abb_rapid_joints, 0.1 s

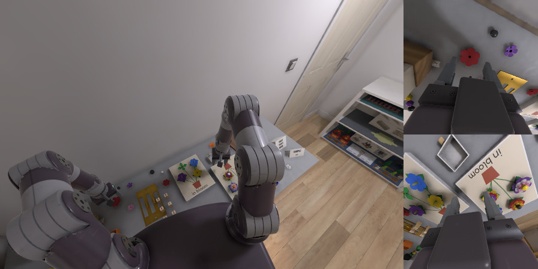R joints 10 30 37 100 0 14 6, 391 -247 112, -1 0 -100, -28 -96 0, 58. L joints 29 41 43 82 0 14 -3, 382 364 49, 0 0 -100, 44 -90 0, 63. Torso joints 820. Base. Head -17 50. Camera 16 -23 872, 62 -19 -76, -30 -96 0
T_ROB_R: MoveAbsJ [10.0,30.2,36.8,99.6,0.0,13.8,6.4], vmax, fine, tool0;
T_ROB_R: g_MoveTo 58.0;
T_ROB_L: MoveAbsJ [28.7,40.6,42.9,82.4,0.2,13.8,-3.0], vmax, fine, tool0;
T_ROB_L: g_MoveTo 63.4;
Set_torso [820.0];
Set_base [0.0,0.0,0.0];
Set_head [-17.2,49.8];

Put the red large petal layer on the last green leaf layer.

T_ROB_R: MoveAbsJ [10.1,30.2,36.8,99.6,0.0,13.8,6.3], vmax, fine, tool0;
T_ROB_L: MoveAbsJ [29.2,44.9,42.9,79.3,0.2,12.7,-3.0], vmax, fine, tool0;
Set_head [-17.1,49.8];
